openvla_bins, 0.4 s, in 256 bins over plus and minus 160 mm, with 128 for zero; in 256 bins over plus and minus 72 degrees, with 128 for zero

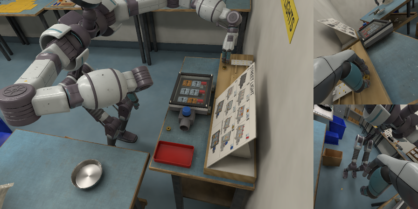R -120 -6 1153, 12 69 71, -56 -54 63, 34, tips 21 31 153, 33 85 155, 9 85 154. L 451 -294 1478, 12 69 71, 27 -71 65, 15, tips 21 -38 152, 33 -73 154, 9 -74 154. Base. Camera 1769, -12 -69 -71

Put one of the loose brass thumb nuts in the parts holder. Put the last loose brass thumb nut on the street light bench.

128 128 128 128 128 128 72 128 128 128 128 128 128 128 128 128 128 128 128 128 128 128 36 125 144 133 130 114 133 128 124 129 128 128 128
